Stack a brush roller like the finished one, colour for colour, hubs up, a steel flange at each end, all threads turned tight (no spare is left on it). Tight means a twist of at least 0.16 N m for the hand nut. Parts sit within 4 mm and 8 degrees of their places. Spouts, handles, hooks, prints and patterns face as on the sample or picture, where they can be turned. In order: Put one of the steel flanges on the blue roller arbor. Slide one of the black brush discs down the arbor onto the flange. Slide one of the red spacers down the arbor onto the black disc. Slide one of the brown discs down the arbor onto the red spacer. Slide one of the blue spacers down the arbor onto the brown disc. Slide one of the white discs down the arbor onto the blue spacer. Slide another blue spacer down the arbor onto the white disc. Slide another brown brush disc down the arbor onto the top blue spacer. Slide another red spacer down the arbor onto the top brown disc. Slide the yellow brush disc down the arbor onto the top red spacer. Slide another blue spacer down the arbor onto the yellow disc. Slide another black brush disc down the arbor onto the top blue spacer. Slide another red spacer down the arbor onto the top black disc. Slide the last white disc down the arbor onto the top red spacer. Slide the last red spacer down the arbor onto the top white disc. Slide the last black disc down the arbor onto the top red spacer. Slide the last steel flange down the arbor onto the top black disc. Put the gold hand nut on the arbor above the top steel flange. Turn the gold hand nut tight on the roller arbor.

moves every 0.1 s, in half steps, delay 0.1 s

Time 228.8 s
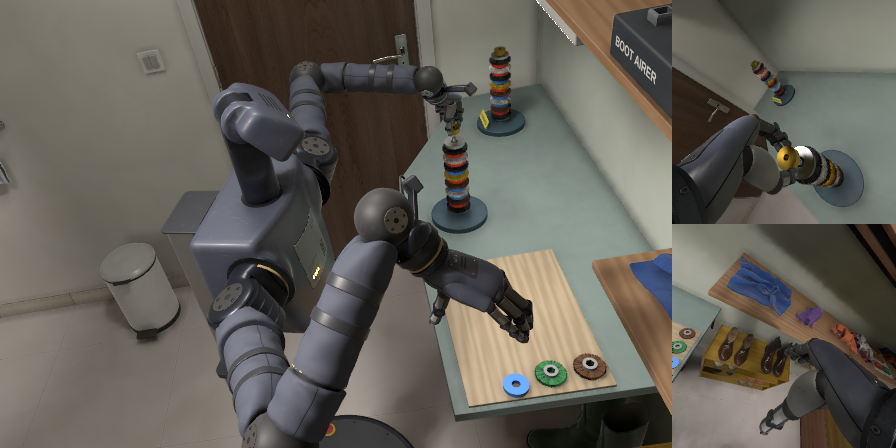C539 R523670393500600500598500479096t515488623i521606624m504606625r487607622l472604602e456671351 L542735626500600500455500411030t515477624i524431625m506431625r490457556l478458551e451680619

L500500498502426502500
L500500498500462502500
hold
hold
hold
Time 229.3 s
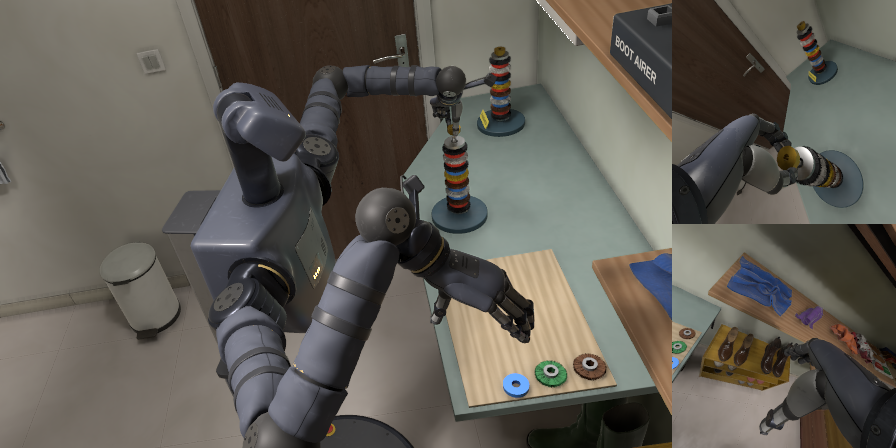C539 R523670393500600500598500479096t515488623i521606624m504606625r487607622l472604602e456671351 L543735626500600500506500400030t515477624i524431625m506431625r490457556l478458551e465685619

hold
L500508498
L500516498
L498516498
L498512500
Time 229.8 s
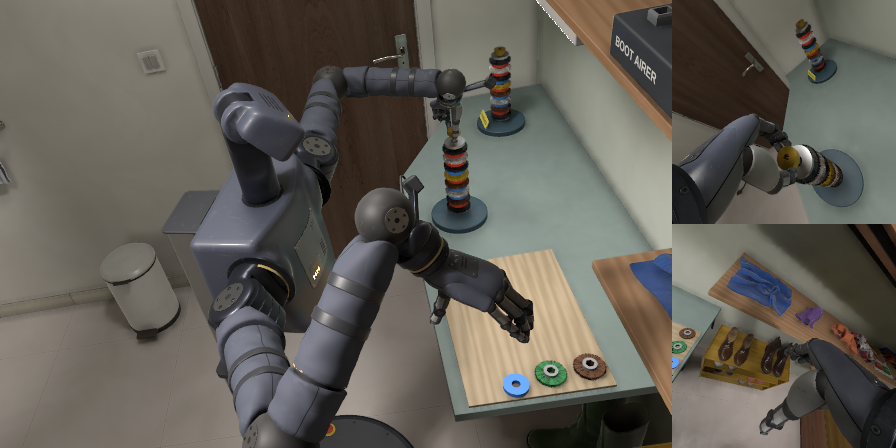C539 R523670393500600500598500479096t515488623i521606624m504606625r487607622l472604602e456671351 L542737626500600500506500400030t515477624i524431625m506431625r490457556l478458551e465685619

L498510500
L500510500
hold
hold
hold
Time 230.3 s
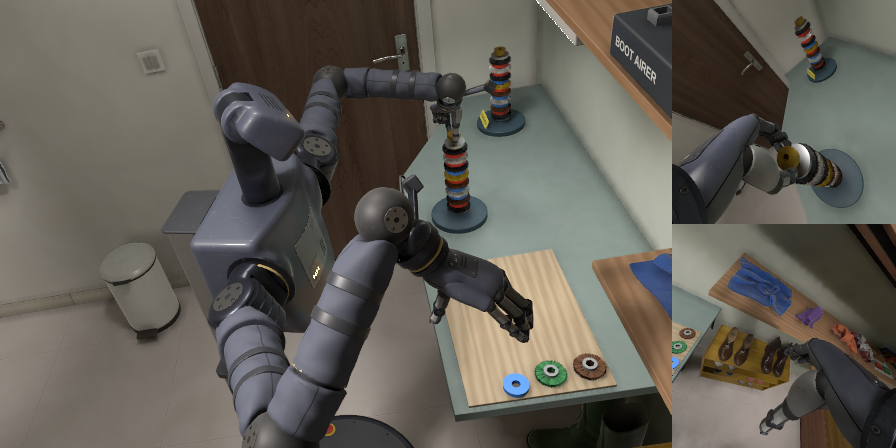C539 R523670393500600500598500479096t515488623i521606624m504606625r487607622l472604602e456671351 L542740626500600500506500400030t515476624i524431625m506431625r490457556l478458551e465685619

L500500498500542500500t502476493i499513496m499512496e466488503
L500500498500584500500t502473492i499515495m499513495
L498500498500600500500t503472491m500514495
L498500500500600500500e418472494
L498500500498600500500
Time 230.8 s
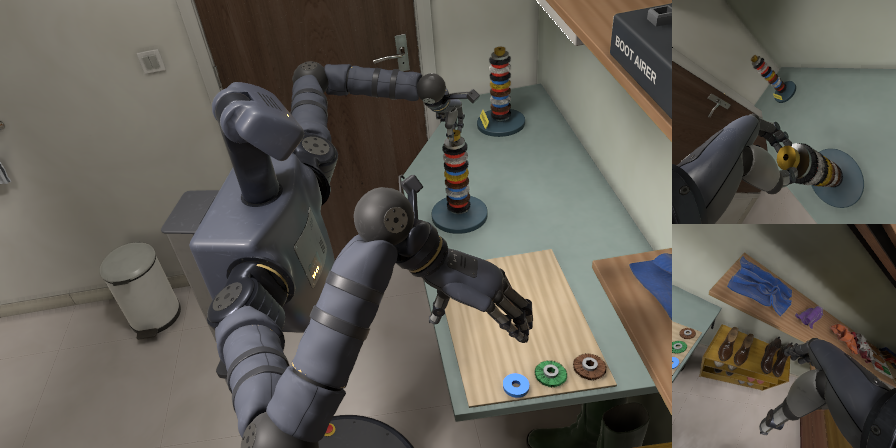C539 R523670393500600500598500479096t515488623i521606624m504606625r487607622l472604602e456671351 L542740626499600500450500413029t515476624i525432625m506432625r490457556l478458551e453680619

L498500498498598500500
L500500498500588498500
L500498500500576498500e482484494
L500498500498570500500
L500500500500568500500
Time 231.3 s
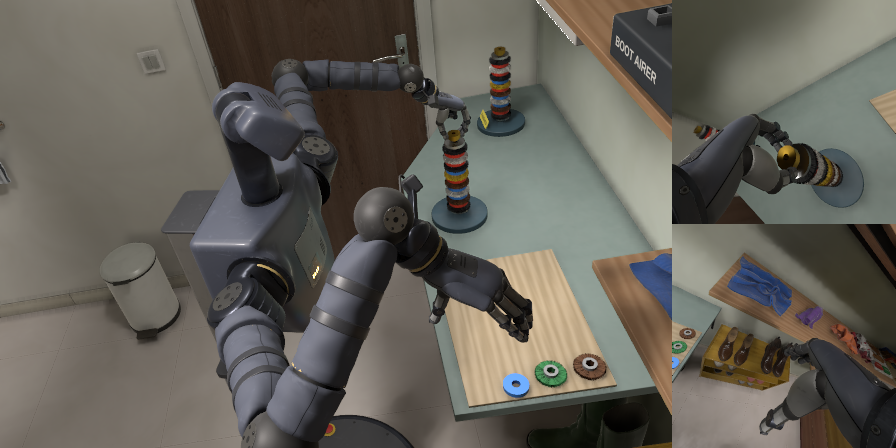C539 R523670393500600500598500479096t515488623i521606624m504606625r487607622l472604602e456671351 L542740626500600500403500476029t515476624i525432625m506432625r490457556l478458551e440675617

L500500500500568498500
L500500500500574500500
L500500500500584500500
L500500500500592500500
L500500500500598500500
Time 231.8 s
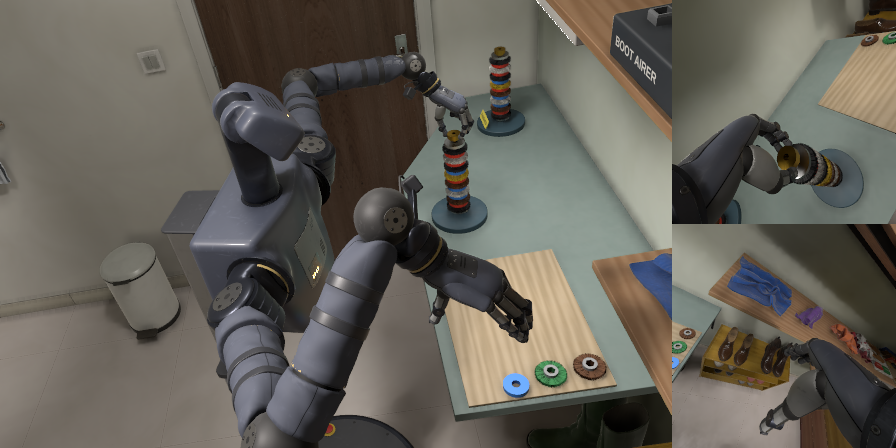C539 R523670393500600500598500479096t515488623i521606624m504606625r487607622l472604602e456671351 L542740626500600500410500544029t515476624i525432625m506432625r490457556l478458551e445684619

L500500500500600500500
L500500500500602500500
L500500500502602500500
L500500500502600500500
L500500500502590500500
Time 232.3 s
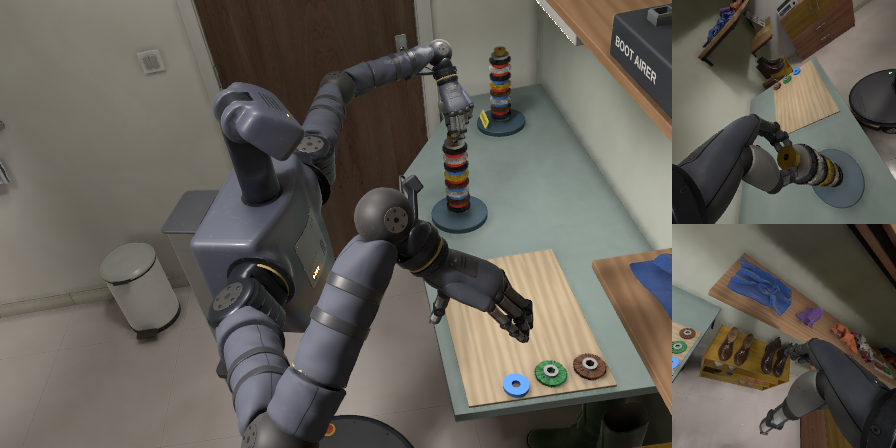C539 R523670393500600500598500479096t515488623i521606624m504606625r487607622l472604602e456671351 L542740626501600500482500598029t516476624i525432625m506432625r490457556l478458551e469690618

L500500500500556502500
hold
hold
Lt501474492m500512496
L500500500502498500500t501487497i498507498m500506498
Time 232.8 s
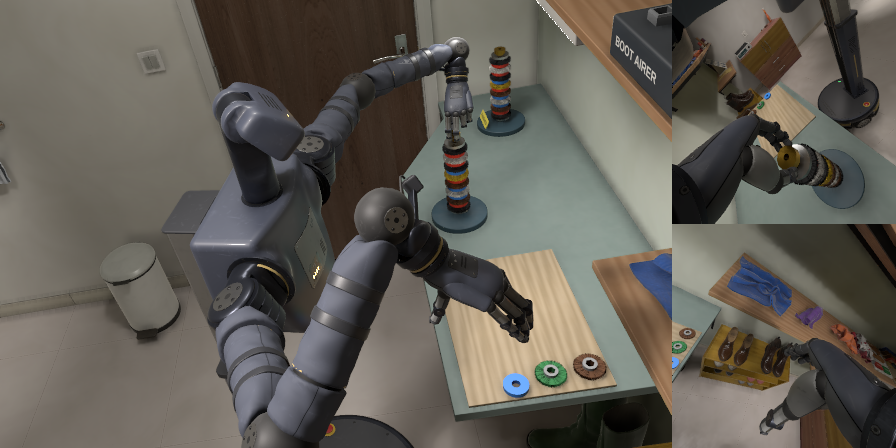C539 R523670393500600500598500479096t515488623i521606624m504606625r487607622l472604602e456671351 L542740626500600499515501599029t516476624i525432625m506432625r490457556l478458551e481691615

L500500500502494500500t501500500i500499500m500501500
L500500500500492500500t500502500i500498500m500499500
L500500500500492500500t500502500i500497500m500497500
L500500500500494500500t500503500i500497500m500496500
L500500500500486500500t500506500i500494500m500493500r500502502l500501502
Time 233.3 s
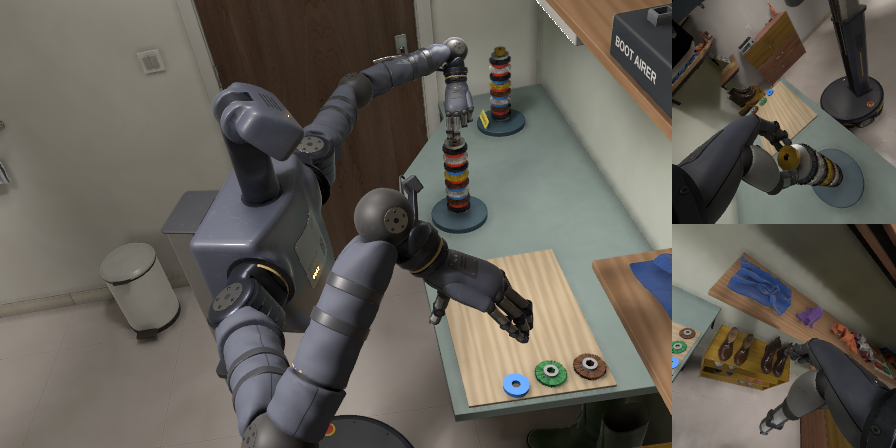C539 R523670393500600500598500479096t515488623i521606624m504606625r487607622l472604602e456671351 L543740626500600500510500600035t516479624i525429625m506429625r490457556l478458551e480691615

L498500500500452500500t500505500i499495500m500495500r500501504l500501503
L498500502500414500500t500503500r500502507l501503504
L496498502500394500500l501501505e387486521
L496498500500390498500t499500500r500500504l500500503
L498500498500392498500r500500502l500500503
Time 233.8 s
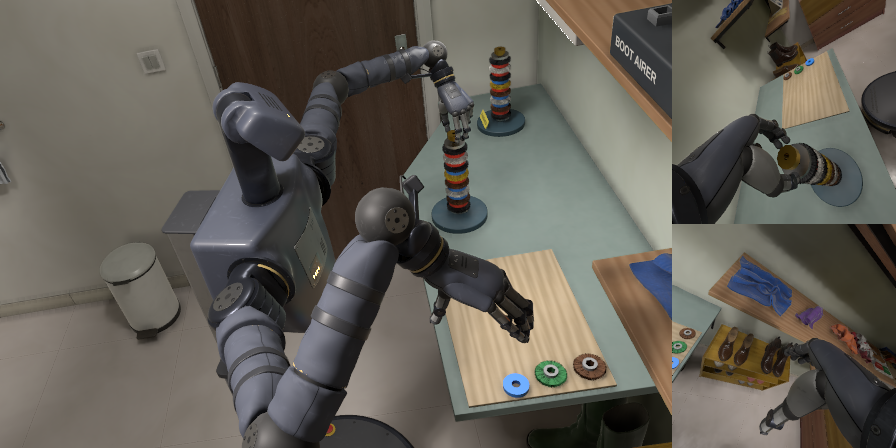C539 R523670393500600500598500479096t515488623i521606624m504606625r487607622l472604602e456671351 L542740626499600500448499586045t516484624i524424625m506424625r490459563l479461556e464689619

L498500498500394498500r500500502
L500498498500402498500t500499500
L500498498500412498500r500500502l500500501e449466491
L500500500500420498500r500501501
L502498500498426498500
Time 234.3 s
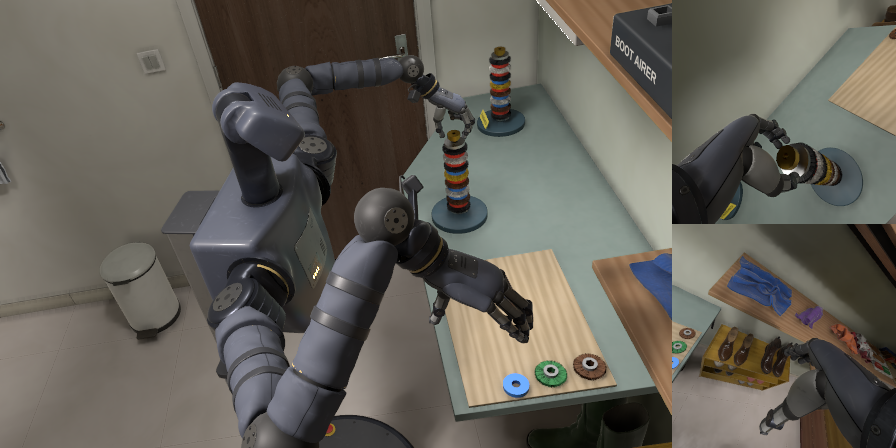C539 R523670393500600500598500479096t515488623i521606624m504606625r487607622l472604602e456671351 L542740626499600501401499513044t515483624i524424625m506424625r490459566l478461559e442681618

L500500498498432500500
L500500498500432500500e504476496
L500502498500426500500
L502500500500420498500
L502500502500414500500e539516508
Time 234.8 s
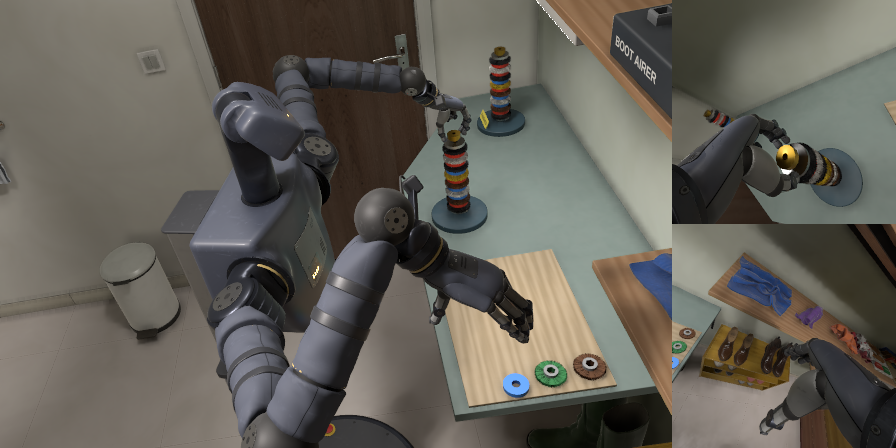C539 R523670393500600500598500479096t515488623i521606624m504606625r487607622l472604602e456670351 L542740625500600500414500449044t515483624i524424625m506424625r490460566l478461559e442673617

L502500502500404500500
L502500500500394500500
L502500500500390500500
L502500500500410502500t500495500i500504500m500505500
L500500500500448502500
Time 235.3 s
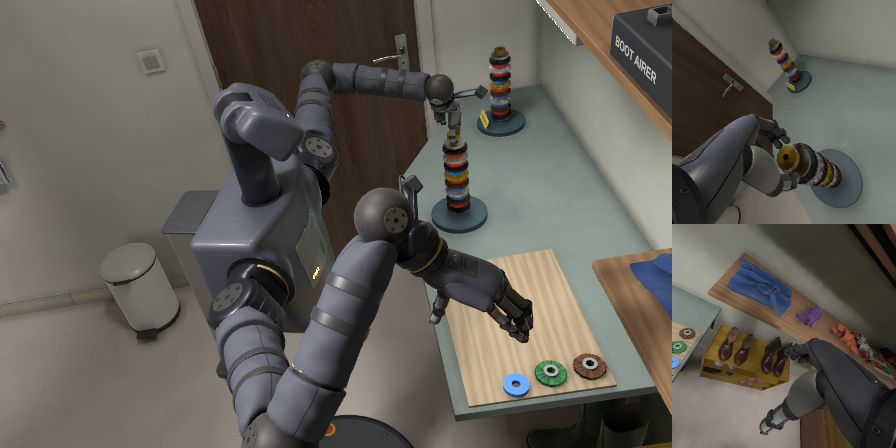C539 R523670393500600500598500479096t515488623i521606624m504606625r487607622l472604602e456671351 L543740626501600500487500401044t515483624i524424625m506424625r490460566l478461559e458680619

L498500500500480502500t500495500i500504500m500505500
Lt500496500i500504500m500505500
Lt500496500i500504500m500505500
Lt500501500i500504500m500501500
Lt500495499i499501500m500502499
Lt501484496i499506499m500507497r500499498l501500499
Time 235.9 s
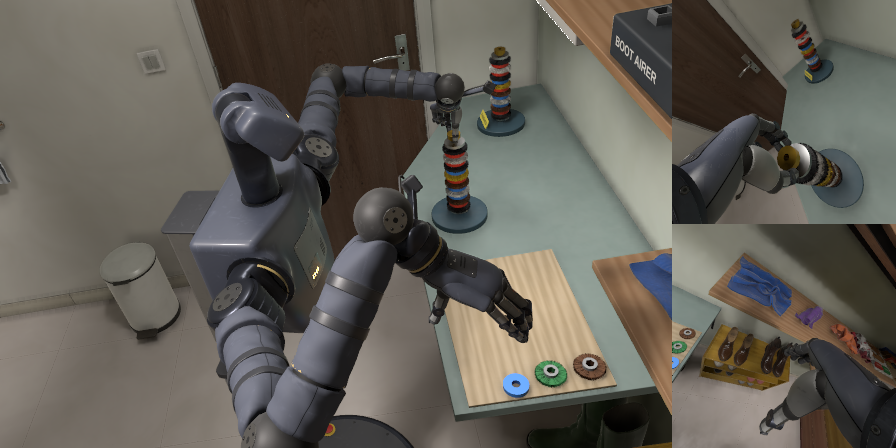C539 R523670393500600500598500479096t515488623i521606624m504606625r487607622l472604602e456671351 L542740626500600500503500400033t515478625i524430625m506430626r490460566l478461559e464684619

L500500500500520500500t502474492i498511497m500512495r500500497l501499497
L500500500500558500500t503472491i498513497m500514495r500500497
L500500500500588500500t503472491i498514496m500515495r500500497l501500497e426462499
L498500500500598498500r500500497l500500498
L500500500498598498500r500500497l500500498
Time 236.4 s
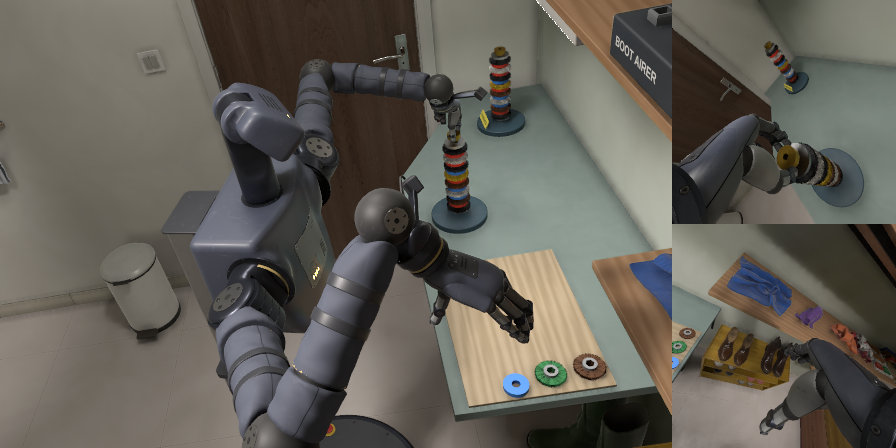C539 R523670393500600500598500479096t515488623i521606624m504606625r487607622l472604602e456671351 L542740626499600500466500406029t516476624i524431625m506431625r490460562l479460556e455679619

L500500500498592500500m499514495r500500497l500500498
L500500498500584500500
L500500498500576498500t500473491r500499497l500499498
L500500500500570498500
L500500500500568500500t500476493i499512497m501512496l500499498
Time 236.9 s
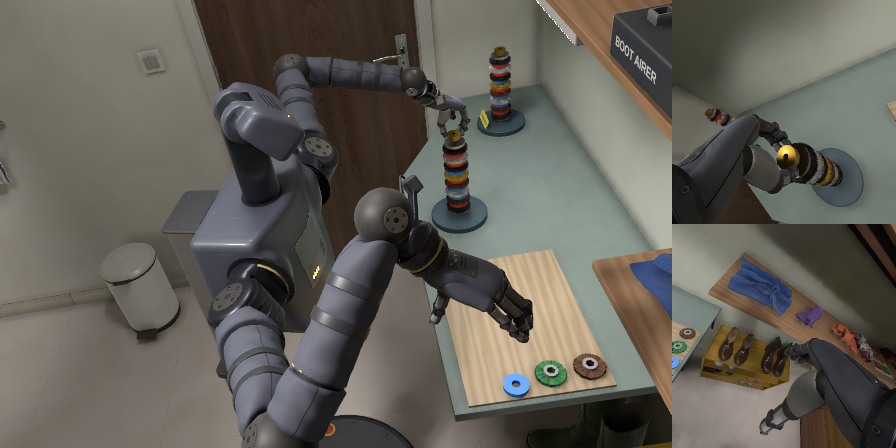C539 R523670393500600500598500479096t515488623i521606624m504606625r487607622l472604602e456671351 L542740626500600500408500460029t516475624i524431625m505431625r490460558l479460553e442672617

L500500500500568500500t499481495i499509498m501510497r499499499l500499499
L500500500500570500500l500499499
L500500500500572500500r499499499
L500500500500582500500m500510497r500498499
L500500500500592500500t500479494
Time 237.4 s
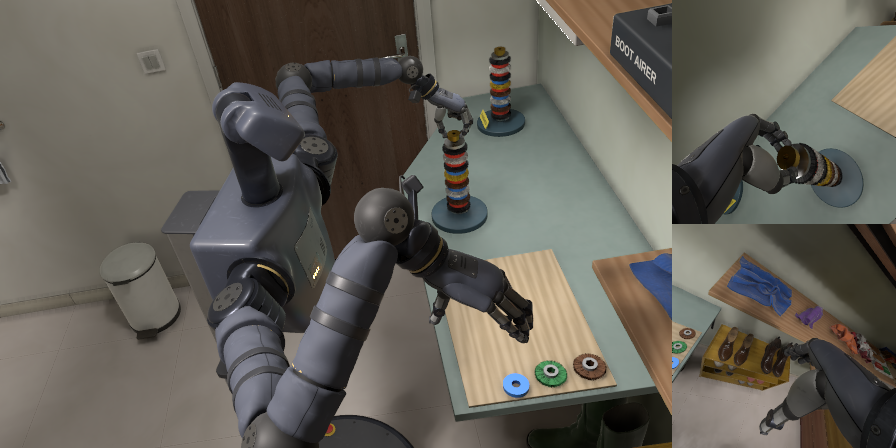C539 R523670393500600500598500479096t515488623i521606624m504606625r487607622l472604602e456671351 L542740626500600500403500522030t516476624i524431625m506431625r490458556l478458551e443680618

L502500500500598500500t500478494i498510498m500511496
L502502498500600500500
L500500498502602500500t500475493i498512497m500513496
L500500498502602500500t500472491i498513496m500514495
L502502500500602500500
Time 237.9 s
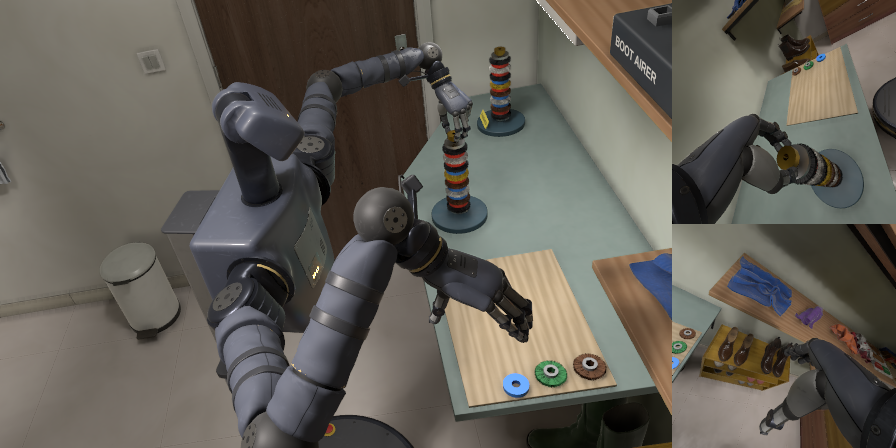C539 R523670393500600500598500479096t515488623i521606624m504606625r487607622l472604602e456671351 L542740626500600500456500590030t515476624i524431625m506431625r490457556l478458551e463688619

L500500498500594502500
L500500498502560502500
hold
L500500498502504500500
hold
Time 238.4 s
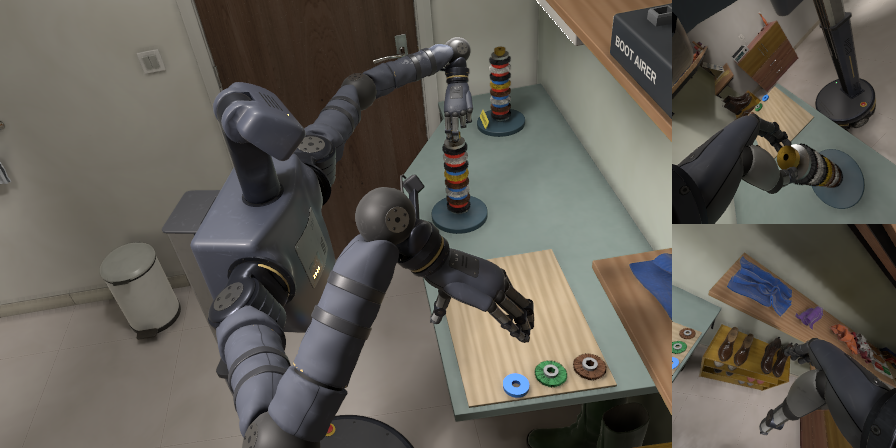C539 R523670393500600500598500479096t515488623i521606624m504606625r487607622l472604602e456671351 L542740626500600499519501598029t515476624i524431625m506432625r490457556l478458551e482692615

Lt500479494i499509498m500510497
L500500498502496500500t500493498i500503499m500503499
L500500498502494500500t500501500i500499500m500499500
L500500500500492500500t500502500i500498500m500498500
L500500500500492500500t500502500i499497500m500497500
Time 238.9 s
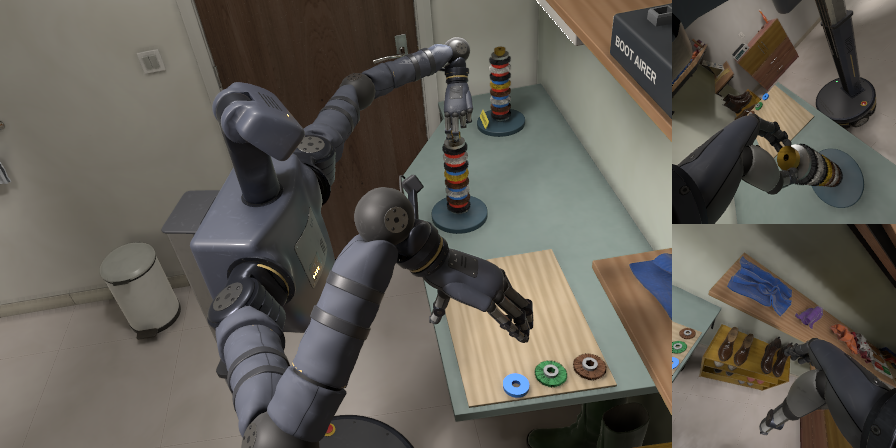C539 R523670393500600500598500479096t515488623i521606624m504606625r487607622l472604602e456671351 L542740626500600500517500599032t515478624i524430625m506431625r490457556l478458551e481692615

L500502500500492500500t500503500i500496500m500496500
L500500500500486500500t500506500i500494500m500494500r500502504l500502504
L500500500500452500500t500504500i500496500l500501503
L498500502500414500500r500502507l501502506
L496500502500396500500r500500504l500500503e389480522
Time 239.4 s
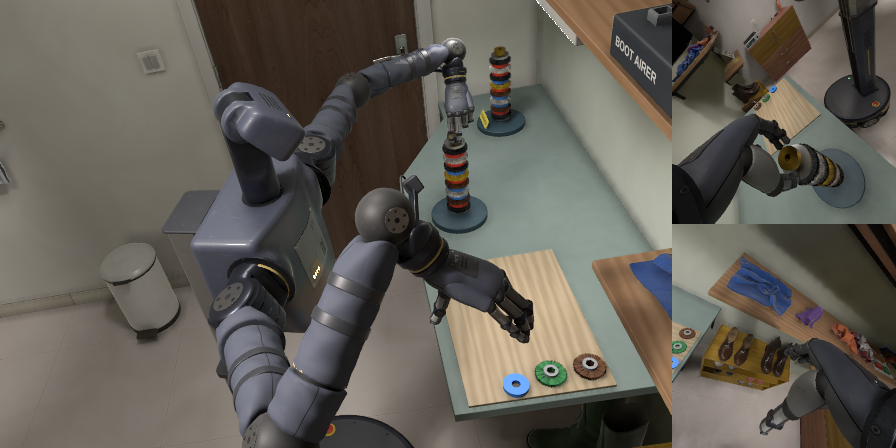C539 R523670393500600500598500479096t515488623i521606624m504606625r487607622l472604602e456671351 L543740625500600500505500600043t515483624i524425625m506425626r490458558l478459553e476691617

L496498502500392500500t500499500r500500504l500500503
L498498500500390498500r500500502l500500502
L500500498500392498500r500500502
L500498498498402498500r500500502e422470493
L500498498500412498500l501500501
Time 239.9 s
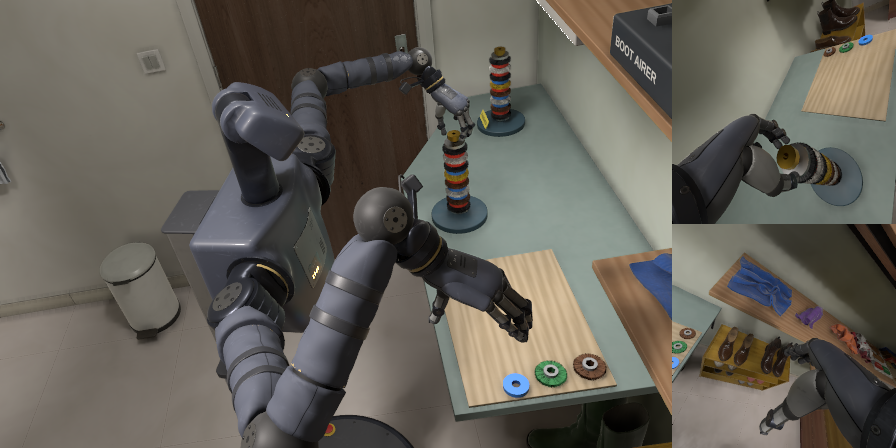C539 R523670393500600500598500479096t515488623i521606624m504606625r487607622l472604602e456671351 L542740626499600501421499562044t515483624i524424625m506424626r490459564l478460558e449684619

L500500500500418498500r500501501
L500500500500426500500l501501501
L500498498500432500500e497452490
L500500496500432500500e503472494
L500500498498428498500
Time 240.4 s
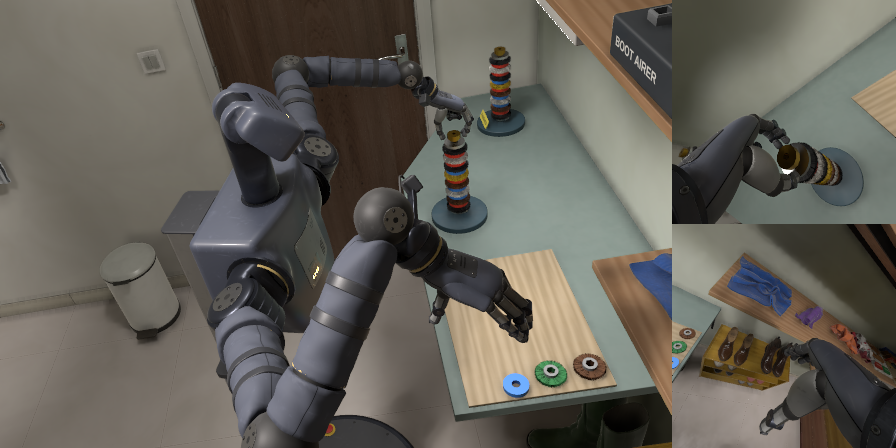C539 R523670393500600500598500479096t515488623i521606624m504606625r487607622l472604602e456671351 L542740626499600500401499484044t515483624i524424625m506424626r490460566l479461559e441672616

L502500502500426498500e518502504
L502500502500420500500
L502500502500406500500
L502500502500396500500
L502500500500392500500
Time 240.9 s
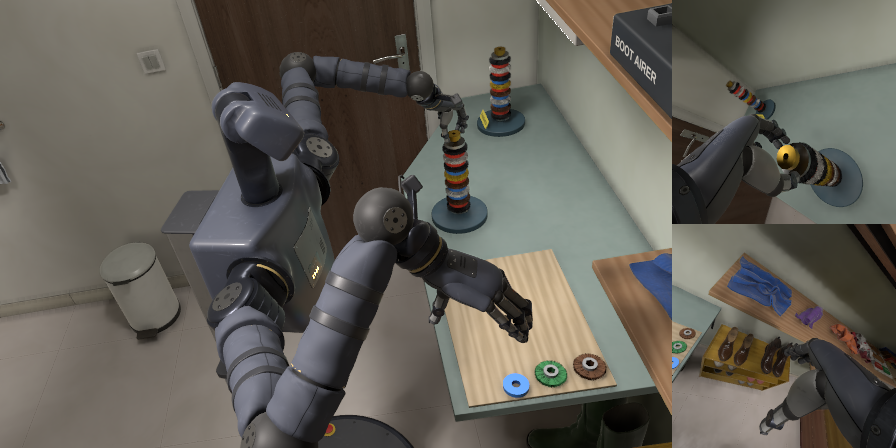C539 R523670393500600500598500479096t515488623i521606624m504606625r487607622l472604602e456671351 L542740626500600500430500428044t515483624i524424625m506424626r490460566l479461559e448673617

L500500500500406502500t500495500i500504500m501505500
L500502500500444502500
L498502500500478502500t500495500i500504500m500505500
Lt500496500i500504500m500506500
Lt499501500i500504500m500506500
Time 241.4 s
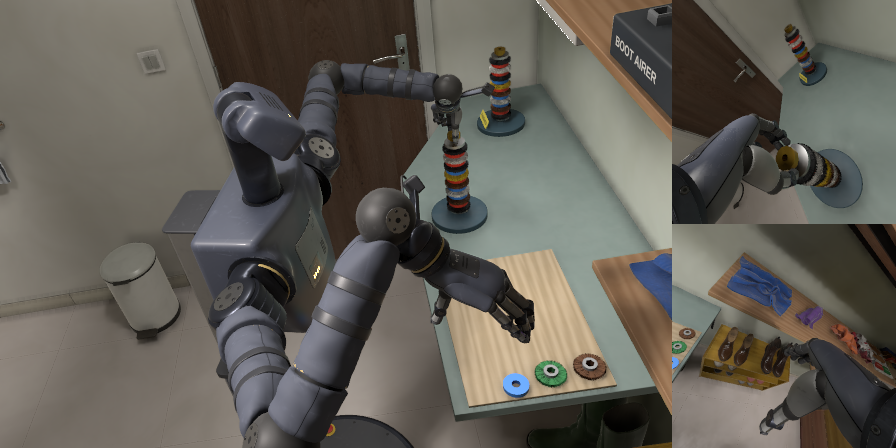C539 R523670393500600500598500479096t515488623i521606624m504606625r487607622l472604602e456671351 L543740626500600500497500400036t516479624i524427625m507428626r490460566l479461559e463681619

Li500504501m500501500
Lt500496499i500501500m500503499
Lt501484497i499505499m499508497r500500498l500499498
L500500498500516500500t502474493i499510497m499513495r500500497l500500497
L500500498500552500500t502471491i498513496m499515494r500500497
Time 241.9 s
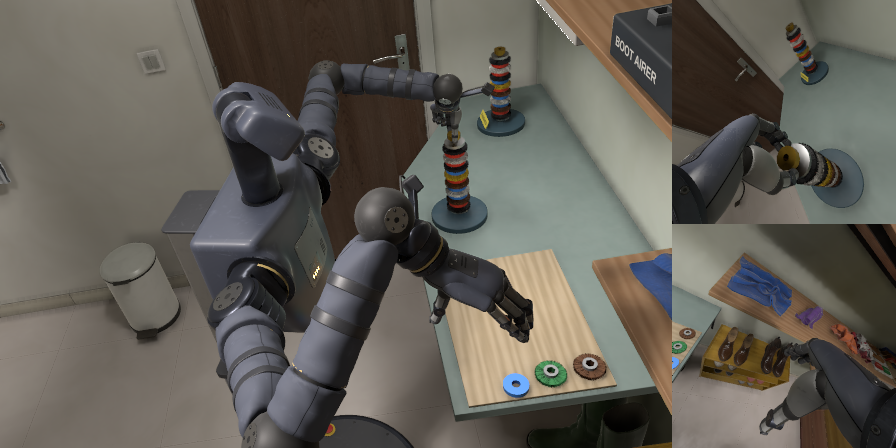C539 R523670393500600500598500479096t515488623i521606624m504606625r487607622l472604602e456671351 L542740626500600500498500400032t515478624i524430625m506431626r490460566l479461559e463681619

L500498500500586500500r500500497l501500498e428460497
L500498500500598500500i499514496m500516494r500500497l501499498
L500498500500596498500r500500497l501499498
L500500498498590498500t502472491r500500497l500500498
L500500498498584500500r500500497l500500498
